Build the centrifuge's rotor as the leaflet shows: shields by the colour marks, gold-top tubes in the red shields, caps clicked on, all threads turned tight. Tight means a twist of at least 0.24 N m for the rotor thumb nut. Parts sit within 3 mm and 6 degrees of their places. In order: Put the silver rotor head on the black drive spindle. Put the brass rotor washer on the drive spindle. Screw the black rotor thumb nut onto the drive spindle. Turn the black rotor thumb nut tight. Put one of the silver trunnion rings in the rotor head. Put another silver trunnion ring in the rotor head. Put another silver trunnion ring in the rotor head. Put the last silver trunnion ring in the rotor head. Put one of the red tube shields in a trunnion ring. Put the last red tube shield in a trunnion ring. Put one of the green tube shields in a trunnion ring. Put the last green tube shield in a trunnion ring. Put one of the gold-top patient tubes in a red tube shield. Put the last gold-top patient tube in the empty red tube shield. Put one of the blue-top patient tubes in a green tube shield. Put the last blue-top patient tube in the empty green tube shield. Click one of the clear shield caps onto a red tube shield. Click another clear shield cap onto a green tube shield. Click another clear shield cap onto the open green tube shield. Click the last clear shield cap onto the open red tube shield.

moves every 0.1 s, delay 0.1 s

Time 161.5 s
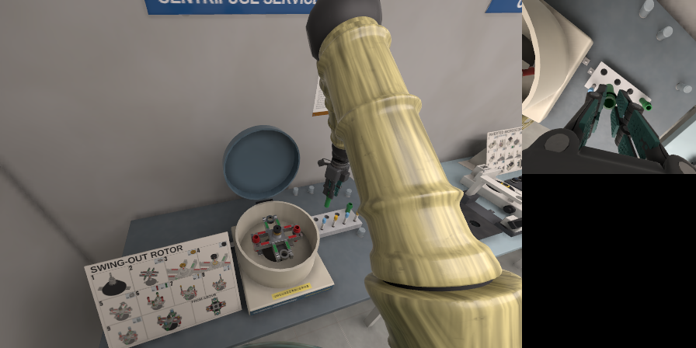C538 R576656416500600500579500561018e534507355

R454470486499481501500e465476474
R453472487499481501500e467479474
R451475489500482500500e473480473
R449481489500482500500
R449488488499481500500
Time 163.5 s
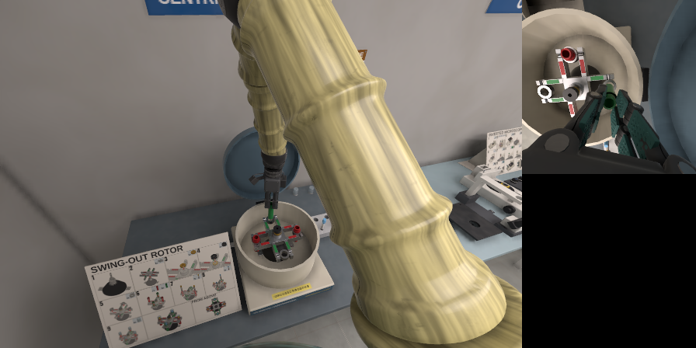C538 R512651395500600500511500599018e501493331

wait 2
R499504500
R499508500
R499512501
R500512500
R500508499
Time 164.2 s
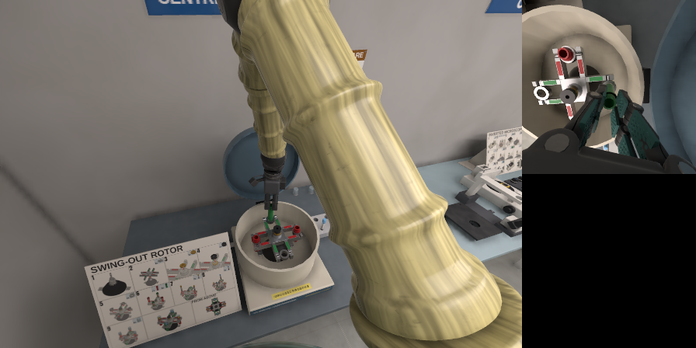C538 R512654396500600500511500599018e501495333

hold
hold
hold
R500511500
R501522500
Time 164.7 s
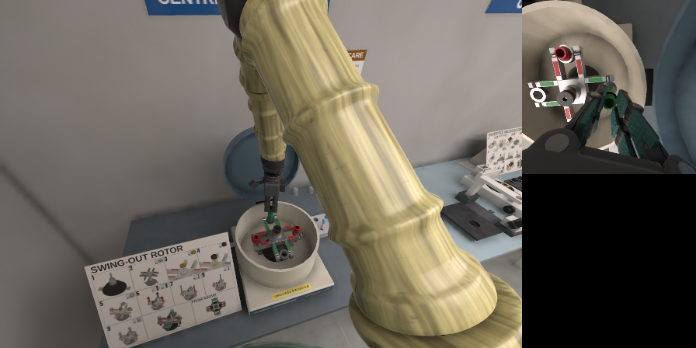C538 R512656396500600500511500599018e501496335

R501525500
R500522500
R500516499
R500511499
hold
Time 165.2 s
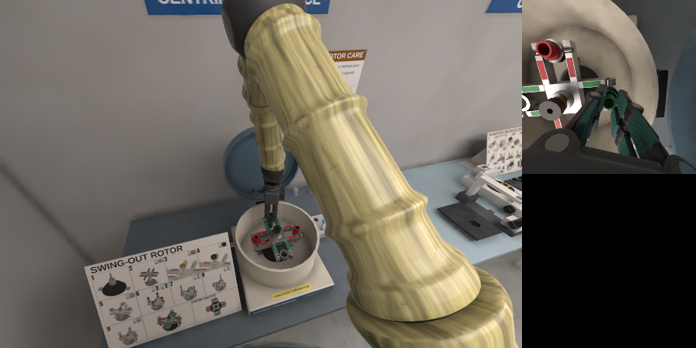C538 R512668396500600500511500599018e502503341

R500502500
hold
hold
R500499499
hold
hold
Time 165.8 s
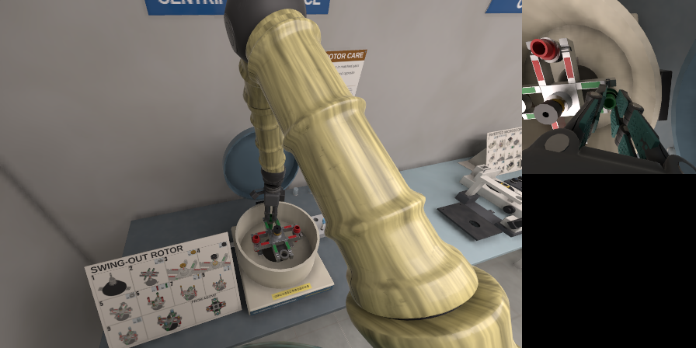C538 R512669396500600500511500599018e502504343

R500501500
R499502500500500500520
hold
hold
hold
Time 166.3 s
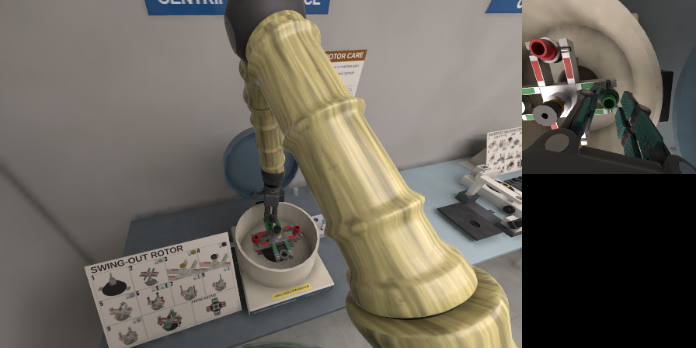C538 R512670396500600500511500599039e502505343

R501497500500500500504
R506487500
R514476501500501500500
R529475502500504500500
R543481503500507500500
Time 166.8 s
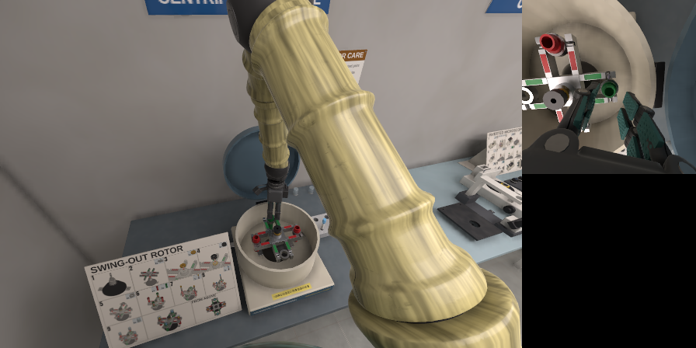C538 R515665396500600500511500599042e504501340

R551487506499509500500e524492504
R551490509499510500500e518497505
R550492511500510500500e518501508
R550493513500510499500e522502511
R550497515500510499500e525506514
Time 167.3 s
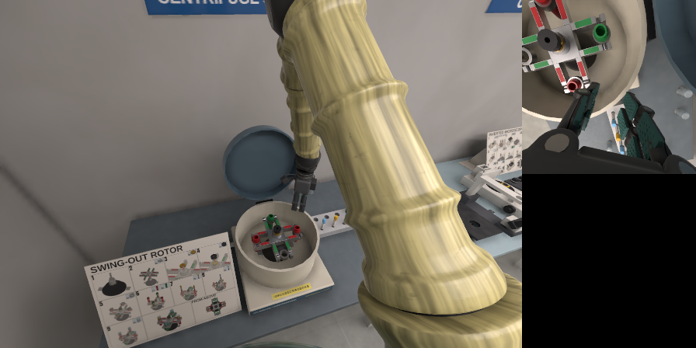C538 R544656400499600500529501596042e516497342

R550502518500509500500e524510515
R549506521500510500500e524515518
R547508522500510499500e524518519
R546511523501510499500e524521520
R544514524501510500500e523524521
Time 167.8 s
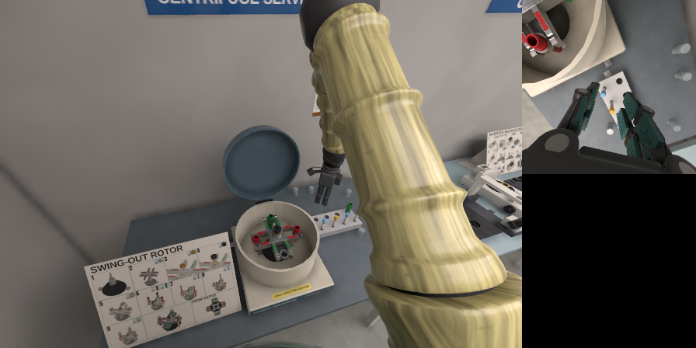C538 R570658411499600499546501589042e530502351

R544517524500510500500e524527522
R544519523500510499500e525528521
R544520521501510499500
R544520520501509499500
R544520518501509500500
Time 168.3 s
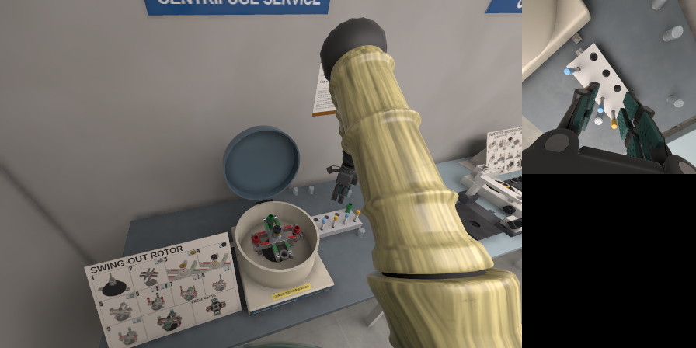C538 R594669423499600499562501578042e544518363

R543520516501508500500
R535518512
R525515507
R512513503
R502512500
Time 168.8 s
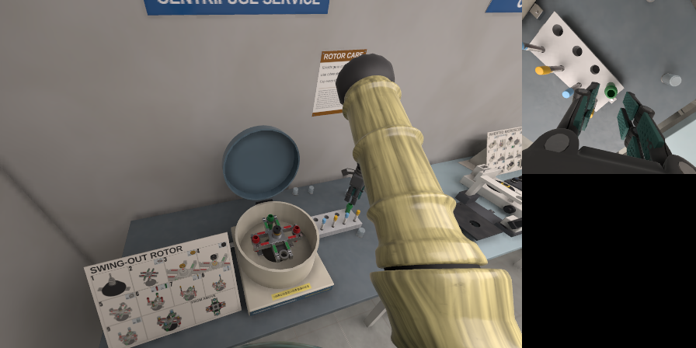C538 R613679430499600499569501573042e557533369

R498508500
R499502500
hold
hold
hold
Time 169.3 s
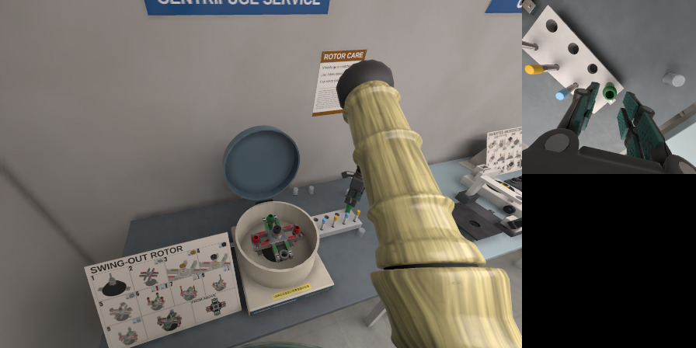C538 R613682430499600500569501573042e558535371

hold
hold
R500508500
R500516500
R500518500e506513504
R499513501e505510503
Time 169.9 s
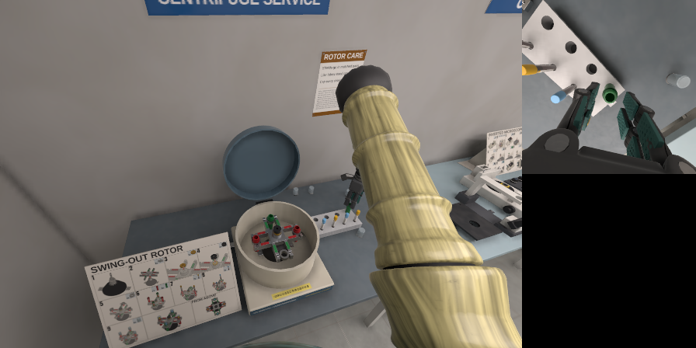C538 R613685430499600500569501573042e559538372

R499507499e503505501
Re501501500
hold
R500499500500500500460
R500500500500500500460
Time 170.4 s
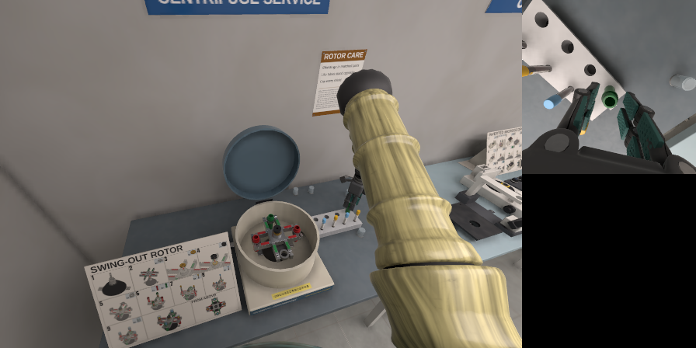C538 R613689430499600500569501573042e560540372

R500499500500500500462
hold
hold
hold
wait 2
R499485499
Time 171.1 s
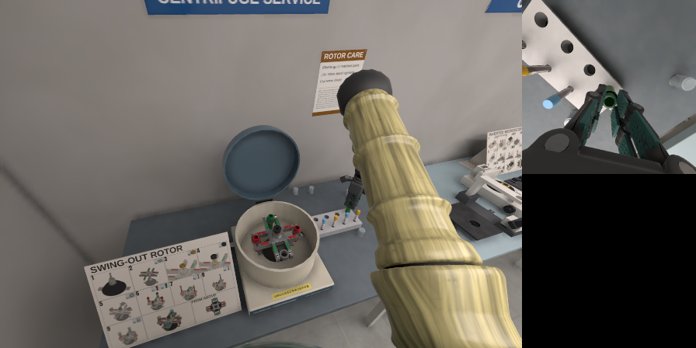C538 R613689430499600500569501573019e560540372

R499471499
R498463499
R494464496
R481466490e483469488
R468469483e475465485
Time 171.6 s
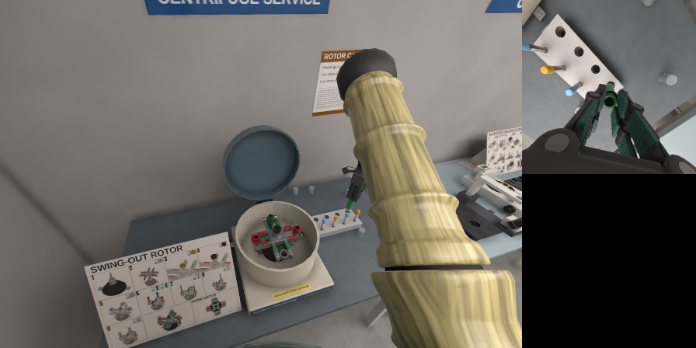C538 R611673429499600500569500573019e556530369

R461469478e469464482
R459468476e467465480
R459469475e467466478
R459470474e467467476
R460472474e467470475
